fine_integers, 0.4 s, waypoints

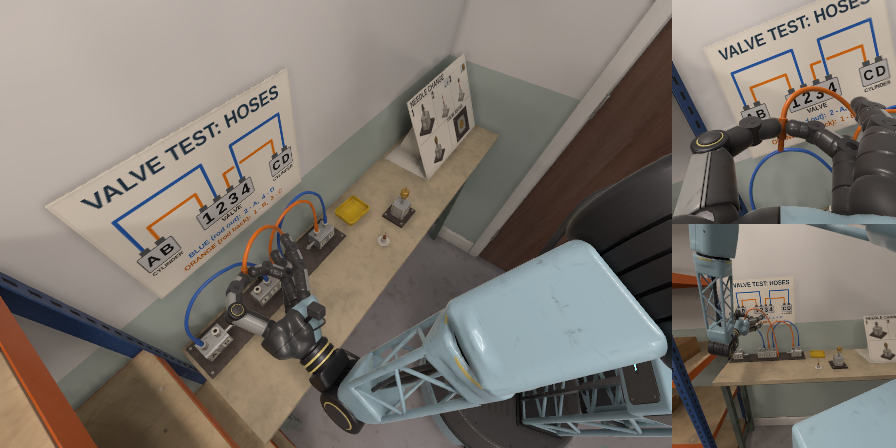R 847 219 331, 86 -44 27, -32 -86 -39, 4, tips 0 -15 159, 30 95 175, 0 12 160, -30 95 176. Camera 624 401 831, 16 -55 -82, -96 -30 1
84706,21874,33090,16918,-8068,24619,393,0,-1539,15881,3034,9506,17550,0,1184,16044,-3034,9507,17559

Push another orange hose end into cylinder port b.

81163,23581,34160,15497,-7360,25927,0,0,358,14471,3034,9512,17544,0,-1715,13947,-3034,9506,17557
